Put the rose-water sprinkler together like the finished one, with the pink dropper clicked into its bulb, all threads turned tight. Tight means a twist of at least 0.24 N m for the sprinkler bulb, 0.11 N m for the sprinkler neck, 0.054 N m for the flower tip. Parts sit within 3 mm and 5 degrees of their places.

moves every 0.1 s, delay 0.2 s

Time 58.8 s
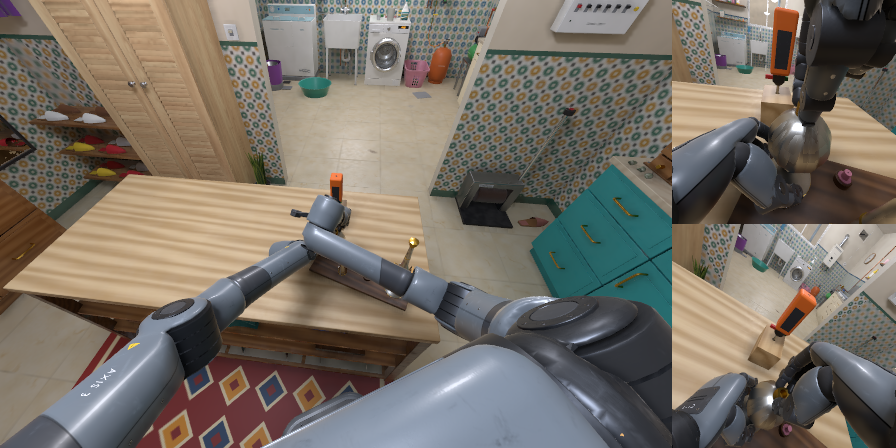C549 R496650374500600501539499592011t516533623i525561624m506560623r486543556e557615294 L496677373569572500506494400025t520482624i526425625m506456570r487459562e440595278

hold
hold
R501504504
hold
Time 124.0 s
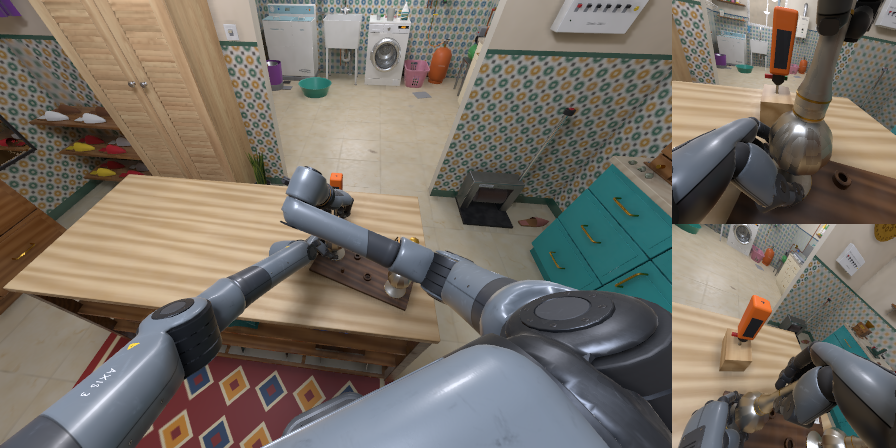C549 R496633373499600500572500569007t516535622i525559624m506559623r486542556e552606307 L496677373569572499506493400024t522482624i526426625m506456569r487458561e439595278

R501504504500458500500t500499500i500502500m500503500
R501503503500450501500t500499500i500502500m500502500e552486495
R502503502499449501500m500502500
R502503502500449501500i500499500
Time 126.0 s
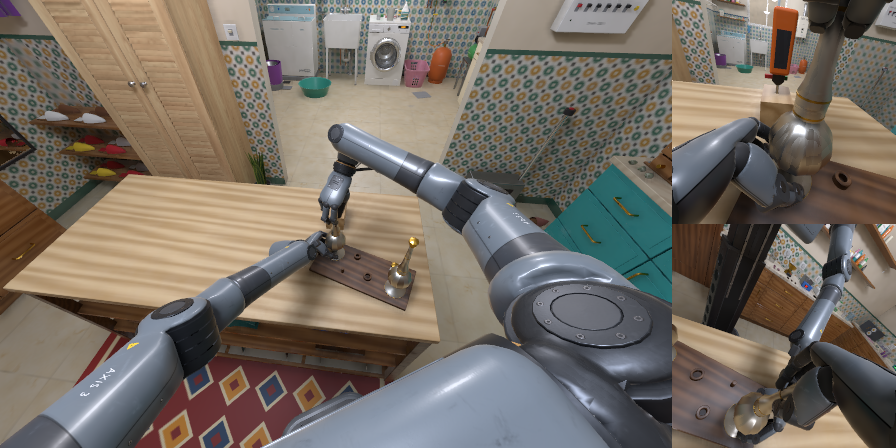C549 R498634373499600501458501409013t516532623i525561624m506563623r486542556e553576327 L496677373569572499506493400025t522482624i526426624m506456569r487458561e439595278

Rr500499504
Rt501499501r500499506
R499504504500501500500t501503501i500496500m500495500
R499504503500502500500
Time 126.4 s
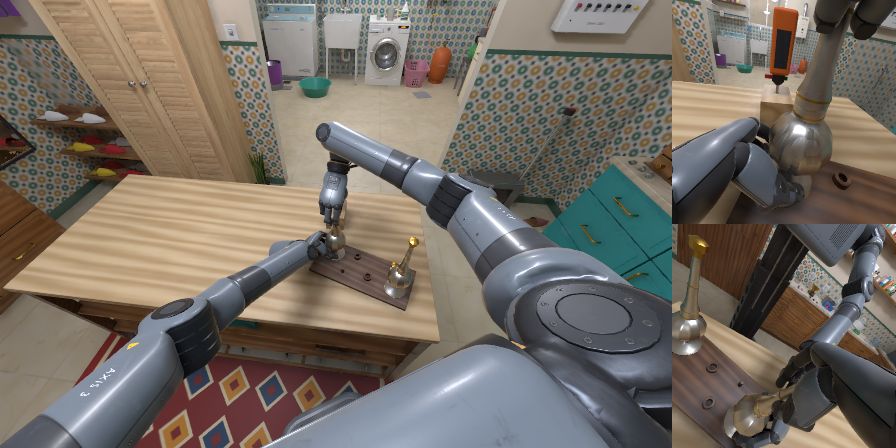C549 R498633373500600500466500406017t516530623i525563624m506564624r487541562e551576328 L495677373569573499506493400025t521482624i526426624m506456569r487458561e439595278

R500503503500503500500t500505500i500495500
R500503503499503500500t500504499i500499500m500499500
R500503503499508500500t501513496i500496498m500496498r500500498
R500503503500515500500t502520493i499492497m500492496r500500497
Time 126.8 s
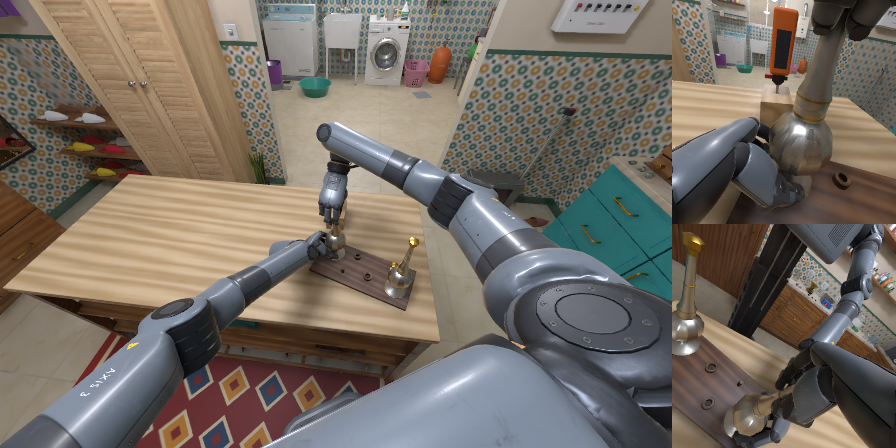C549 R498633373500600501463501407011t517532624i525559625m506559625r487540566e553576327 L496677373569572499506493400025t522482624i526426624m506456569r487458561e439595278

R500504503500526500500t502518493m500493496
R500503502499539500500t503515495i500494498m500494497r500500497e540504488
R500503502499547500500t503512496i500496498m500495498r500500497
R500503503499549500500
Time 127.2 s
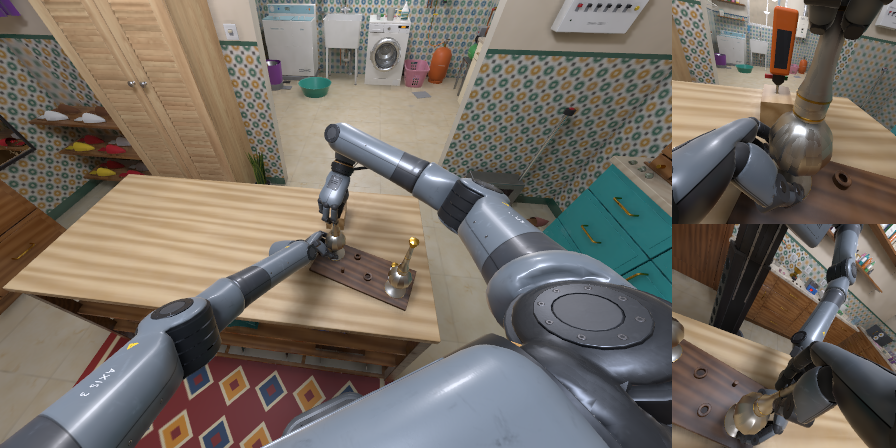C549 R498634373501600501436501424008t516534623i525558624m506559624r487540564e564578324 L496677373569572499506493400025t521482624i526426624m506456569r487458561e439595278

R500503503500549500500t503514495i500495498m500494497r500500497
R500503503500550500500t503517494i499493498m500493497
R500503503500549501500t503519493i499491497m500491496r500501497
R500503503500548501500t503520492i499490496m500490495e523509478
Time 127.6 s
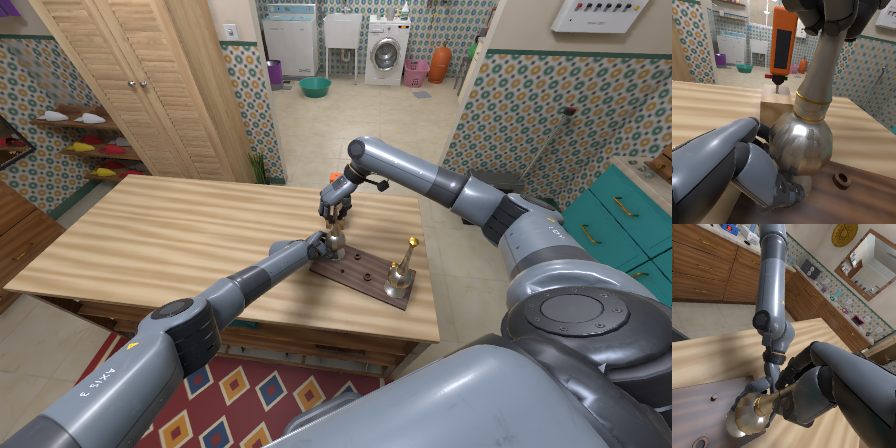C549 R497634373502600500400502497008t517535623i525559624m506559624r487540560e582580314 L496677373569572499506493400025t521482624i526426624m506456569r487458561e439595278

R500504503500548500500t503520493r500501498e512521478
R499504503500549500500t503519493i499490497r500501498e502526481
R499504504500550499500e492528486
R500504504500550499500
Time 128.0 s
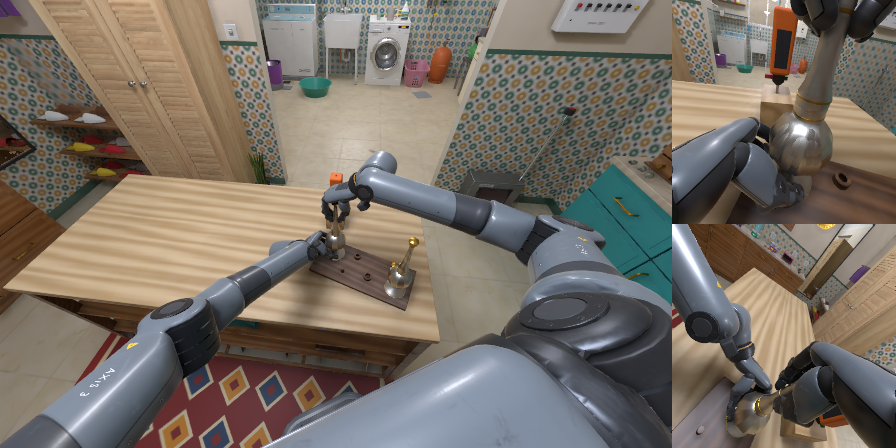C549 R497634372500600499418501557007t517535623i525558624m506559624r487542557e588587305 L496677373569572499506493400025t521482624i526426624m506456569r487458561e439595278

R500504504500550499500t503517494i499491497m500490496r500501500
R500504505500550499500t503516494i499492497m500491496
R500505505499550498500t503515495
R500505504499550498500t502514495i499493497m500492496
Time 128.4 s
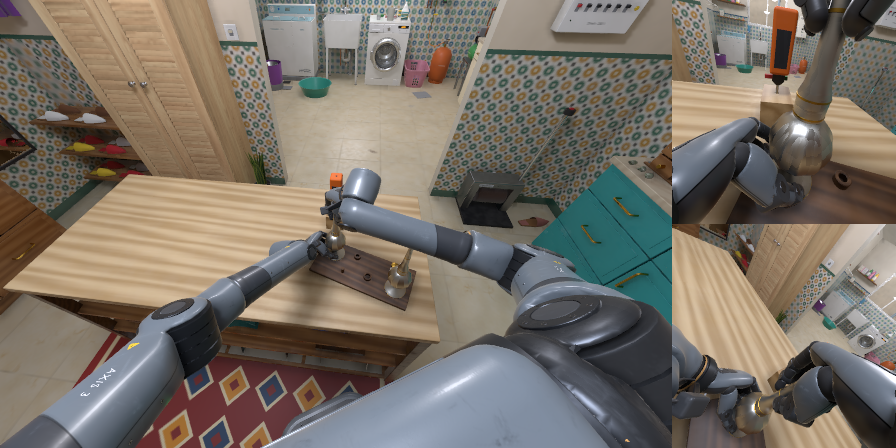C549 R496634373499600500480500598007t517535623i525558624m506559624r486543556e577600303 L496677373569572499506493400025t521482624i526426624m506456569r487458561e439595278

R500505504499550498500m500493497e450512509
R500505504499550498500e448508509
R500505504499538498500t503516495e458504506
R500504503499518498500t503517494m500492497
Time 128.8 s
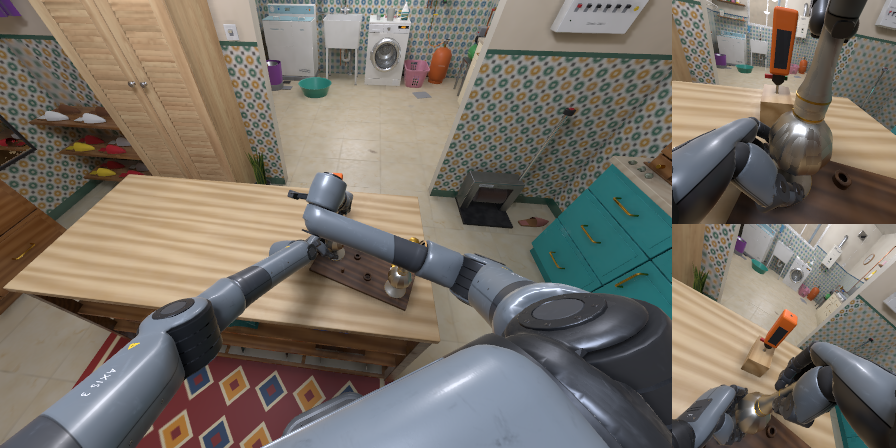C549 R496634374498600501560501580008t516534623i525558624m506559624r486543556e557606306 L496677373569572499506493400025t521482624i526426624m506456569r487458561e439595278

Rt503518494i499492498
R501505503499501499500m500491496
Rt503517494
hold
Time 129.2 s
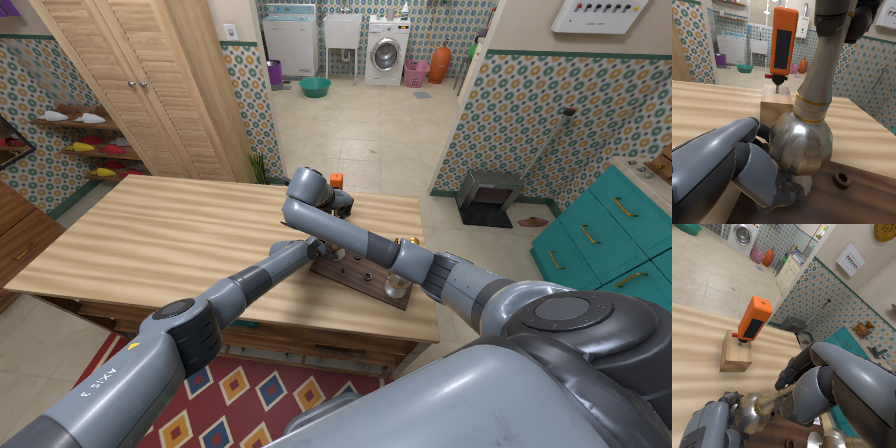C549 R496634373499600501572500569007t517535623i525558624m506559624r486543556e551607307 L496677373569572499506493400025t521482624i526426624m506456569r487458561e439595278

R500504504t503516495i499493497m500492497
hold
hold
R500504503
hold
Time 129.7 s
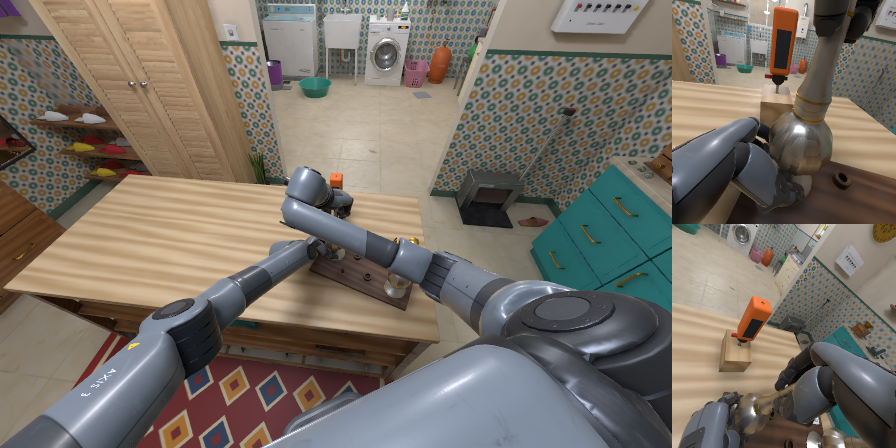C549 R496634374500600500573500569007t517534623i525558624m506558624r486543556e551607307 L496677373569572499506493400025t521482624i526426624m506456569r487458561e439595278

R500504504
hold
hold
R500504503500496500500t502511496i500495498m500495497
R501505503500489501500t501503499i500499499m500498499
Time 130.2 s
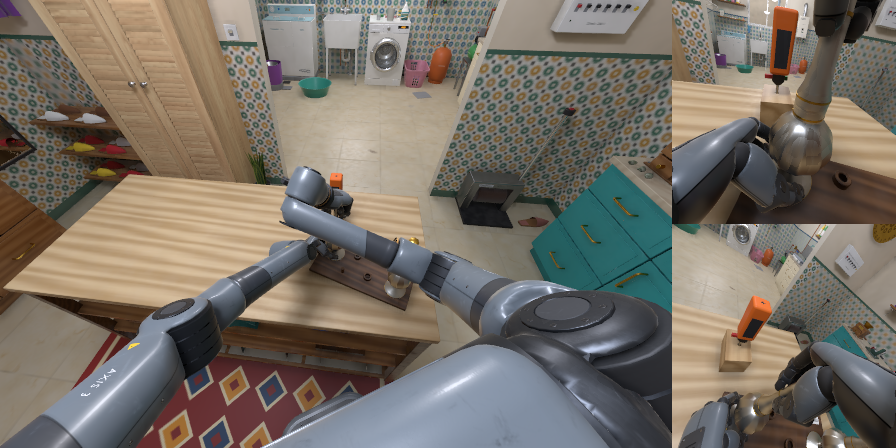C549 R496634374500600500573500569007t517535623i525558624m506558624r486543556e551607307 L496677373569572499506493400025t521482624i526426624m506456569r487458561e439595278

R501505503499473501500t500499500i500501500m500501500
R501504503499457500500t499499500i500501500m500502500
R501504503500450500500t499498500i500502500m500503500e552486495
R501504503500449501500t499498500i500502500m500503500e551480495
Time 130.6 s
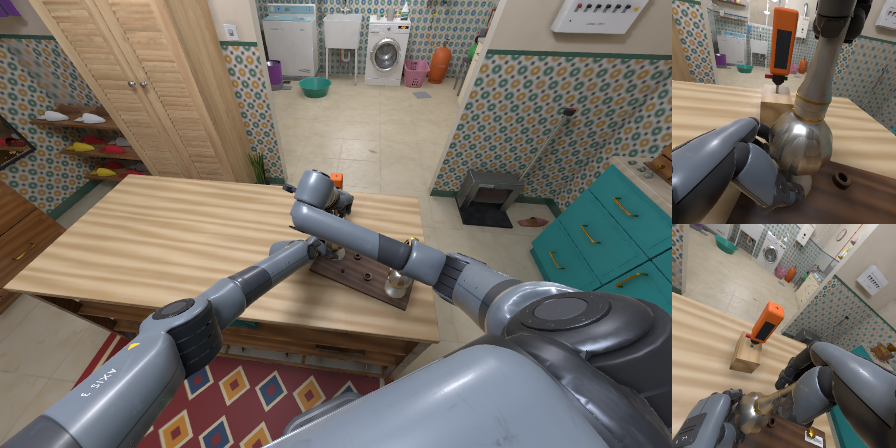C549 R496634373500600500541500591011t517532623i525560624m506559624r486543556e562605305 L496677373569572499506493400025t522482624i526426624m506456569r487458561e440595278

R501503502500448501500t500497500i500503500m500503500e547477495
R501502502500448501500
R500502503499448501500m500502500r500499503
R500502504499448502500
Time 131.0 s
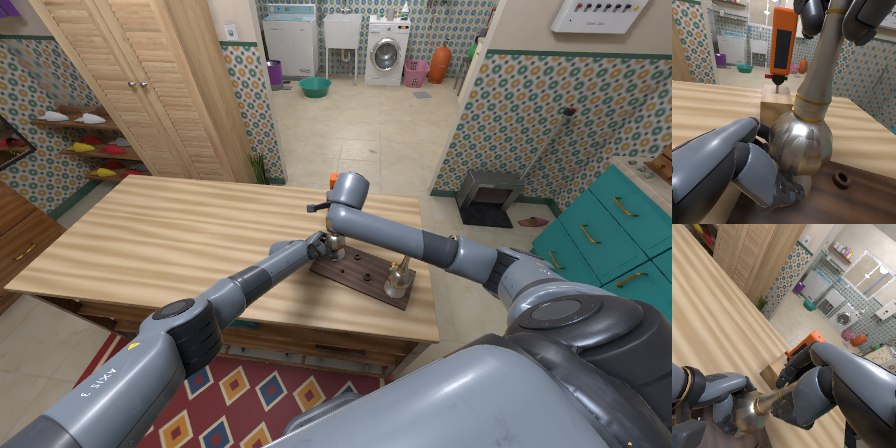C549 R497634373501600500464501593017t517529623i525563624m506563624r486543556e582596303 L495677373569572499506493400025t521482624i526426624m506456569r487458561e439595278

R501502504500449502500r500499505
R502502504500451501500i500501501m500501501r500499505
R501502504499451501500r500499505
R500502505499450501500r500499504
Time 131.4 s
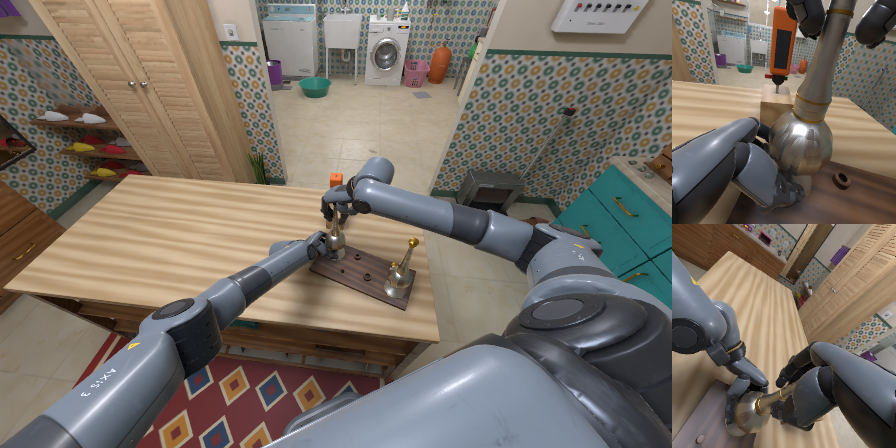C549 R497634373502600500410501543018t517529623i525564624m506564624r487542562e588583308 L495677373569572499506493400025t521482624i526426624m506456569r487458561e439595278

R499501504499450501500r500499503
R499501504499449501500
R499502504499448501500
R499503503499448501500r500500501
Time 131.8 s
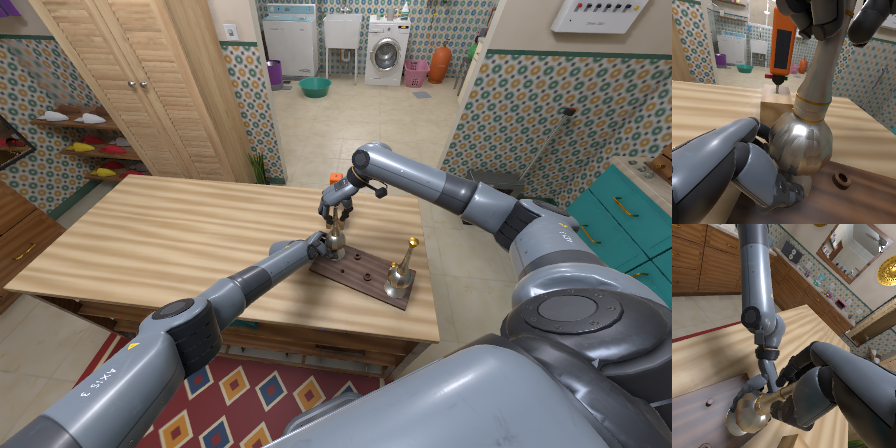C549 R498634373501600501405501468019t517529623i525564625m506565625r487540566e576580318 L495677373569572499506493400025t521482624i526426624m506456569r487458561e439595278

R499503503499448500500
R498502504500450499500
R499502504500465499500
R499502503499486499500
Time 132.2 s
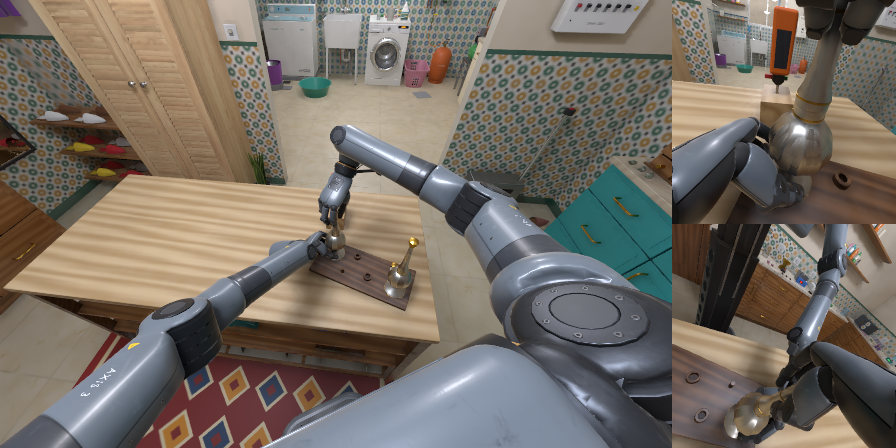C549 R498634373500600501454501411019t517529623i525564625m506565625r487540567e555577327 L496677373569572499506493400025t521482624i526426624m506456569r487458561e439595278

hold
hold
R501503504500501500500t500501500i500497500m500498500
R500503504500502500500t500505500i499494500m500494500
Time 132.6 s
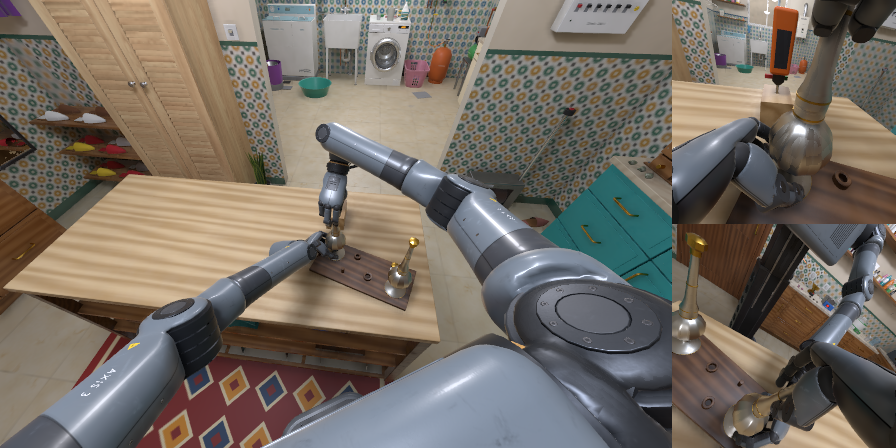C549 R497634373500600501466501406019t517529623i525564625m506565625r487540567e551576328 L495677373569572499506493400025t521482624i526426624m506456569r487458561e439595278

R500504504499503500500
R500504503499505500500t500504500
R500503503499511500500t500503499i500497499m500498499
R500504503500518500500t501511496i499493497m500495497r500500497
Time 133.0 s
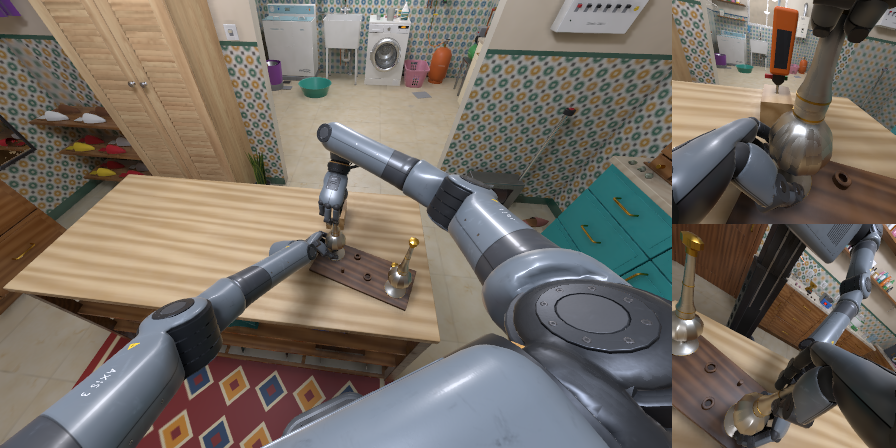C549 R498634373500600501461501408011t517532624i525559625m506560625r487540567e553577327 L496677373569572499506493400025t521482624i526426624m506456569r487458561e439595278

R501504503500532500500t502518494i499491497m500492496e533505492
R501503503499544500500t502516495m500493497r500500497e545505486
R500503503499548500500t503516495r500500497
R500503503500549500500t504517495i499491497m500492497r500500497
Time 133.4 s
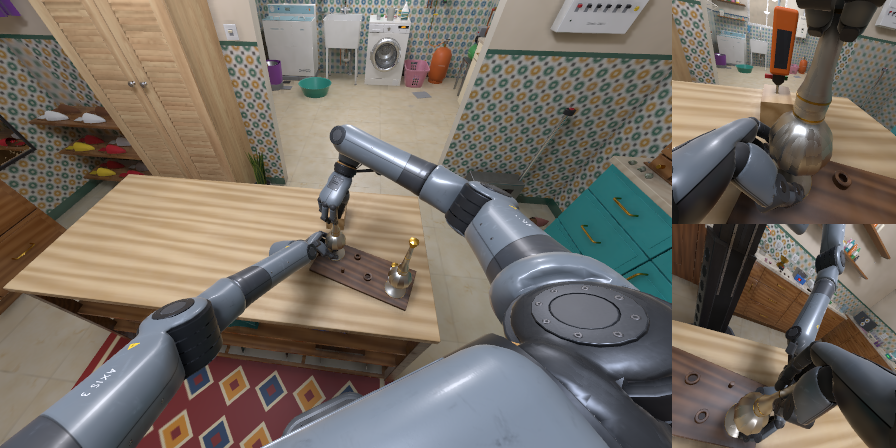C549 R498634373501600501424501435008t516534623i524558625m506559624r487540564e566579323 L496677373569572499506493400025t522482624i526426624m506456569r487458561e439595278

R500503503500550500500t504515495i499492497m500493497r500500497
R500503503500549501500t503513496r500500497
R501504504500549501500t503511496i499493497m500494497
R500504504500548500500t503509497i500494498m500495498r500501497
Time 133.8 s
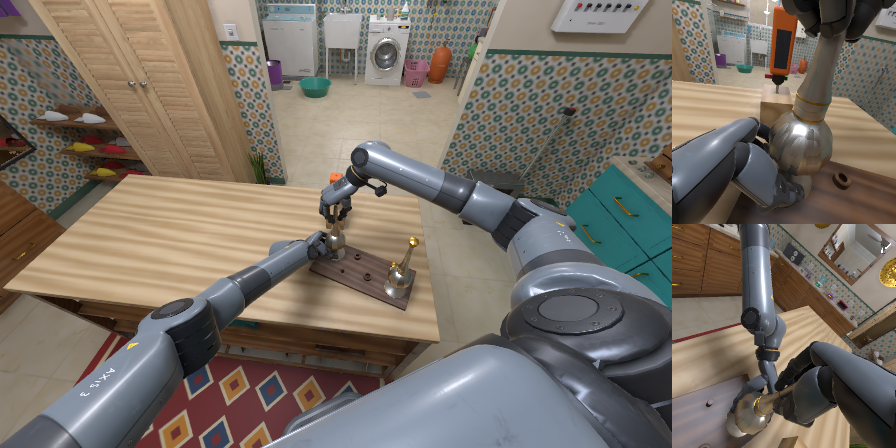C549 R497634373501600500401501514008t516534623i524558625m506559624r487540560e584580313 L496677373569572499506493400025t522482624i526426624m506456569r487458561e439595278

R500504503500547500500
R500504504500547500500t502510497
R500504504500548500500t502511496i499492497m500494497r500501499
R500504504500549499500
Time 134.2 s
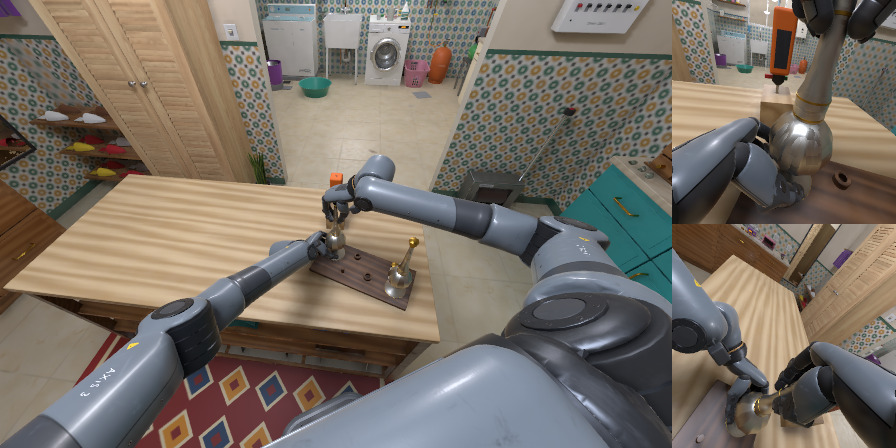C549 R497634373500600499434501576008t517534623i525558625m506559624r487541557e589585306 L496677373569572499506493400025t522482624i526426624m506456569r487458561e439595278

R500504505500550499500r500501499
R500504505500550499500t502513496m500493497
R500504504499550499500t502515495i499492497
R500504504499550498500t502516495i499491497m500493497
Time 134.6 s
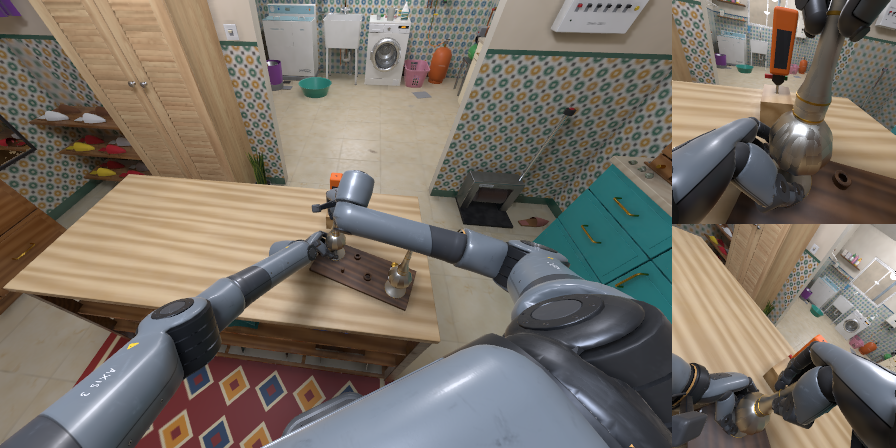C549 R496634373499600500494500600008t517534623i524558624m506559624r486542557e578598305 L496677373569572499506493400025t522482624i526426624m506456569r487458561e439595278

R500504504499550498500
R500505504499548498500t502515495
R500505503499532498500i499492497e466502505
hold
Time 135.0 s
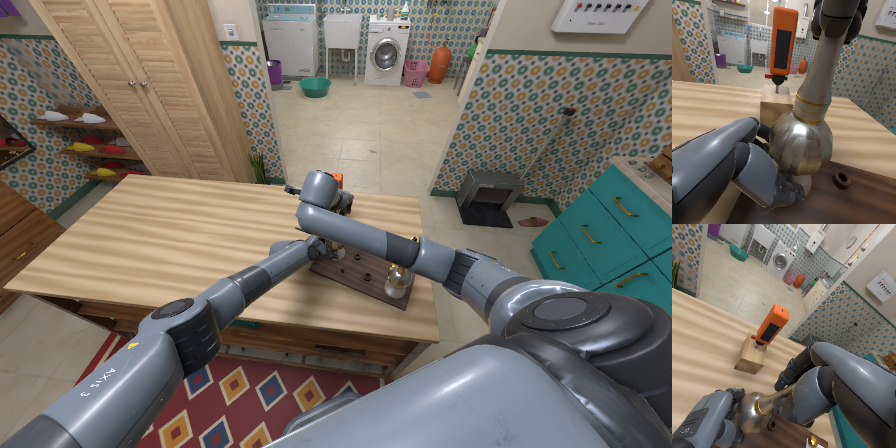C549 R496634374498600500564501576007t517534623i524557624m506559624r486542556e556605307 L496677373569572499506493400025t522482624i526426624m506456569r487458561e439595278

R501504503499502499500t502513495i499493497
Rt502513496
Rt502511497i500494498m500495498
R500504503500497500500t501505499i500497499m500498499
